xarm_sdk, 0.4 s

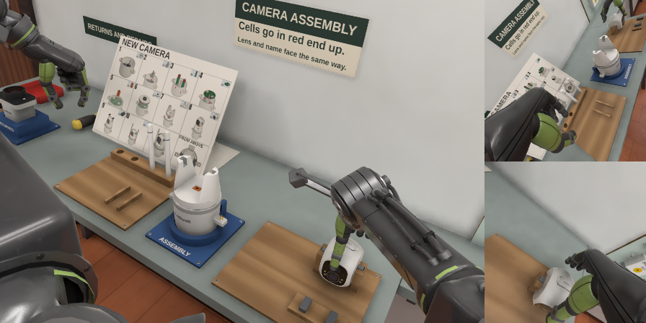R 558 -154 86, 0 0 -100, 98 21 0, 95, tips 15 -7 125, 21 104 125, 4 104 125, -12 105 122, -28 102 103. L 313 407 236, 0 1 -100, -92 39 0, 15, tips 15 -26 124, 15 -68 126, 6 -43 74, -10 -40 66, -21 -39 60. Base. Camera 26 -361 608, 61 56 -55, 71 -70 7
right.set_servo_cartesian([558.2, -154.3, 85.8, 179.9, -0.1, 102.1])
right.set_gripper_position(843)
right.move_thumb(15.1, -6.5, 124.7)
right.move_index(21.0, 103.8, 124.9)
right.move_middle(4.3, 103.6, 125.4)
right.move_ring(-12.3, 104.8, 121.8)
right.move_little(-27.9, 102.2, 103.5)
left.set_servo_cartesian([313.2, 406.9, 236.1, 179.8, 0.3, -112.7])
left.set_gripper_position(134)
left.move_thumb(14.7, -25.6, 124.4)
left.move_index(15.0, -68.0, 125.5)
left.move_middle(5.9, -43.4, 74.3)
left.move_ring(-9.9, -40.0, 66.0)
left.move_little(-21.3, -38.8, 59.6)
base.move(0.0, 0.0, 0.0)

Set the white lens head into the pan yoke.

right.set_servo_cartesian([557.7, -153.8, 58.1, 179.9, 0.0, 102.1])
right.set_gripper_position(850)
right.move_thumb(15.2, -10.6, 123.2)
right.move_index(21.0, 104.2, 124.4)
right.move_middle(3.6, 104.8, 124.9)
right.move_ring(-12.3, 104.7, 121.8)
right.move_little(-28.0, 104.0, 102.1)
left.set_servo_cartesian([313.4, 406.8, 236.2, 179.8, 0.3, -112.8])
left.set_gripper_position(136)
left.move_thumb(14.6, -25.7, 124.4)
left.move_index(14.8, -67.9, 125.5)
left.move_middle(5.7, -43.5, 74.5)
left.move_ring(-10.0, -39.9, 65.9)
left.move_little(-21.0, -38.8, 59.6)
base.move(0.2, 0.1, 0.0)
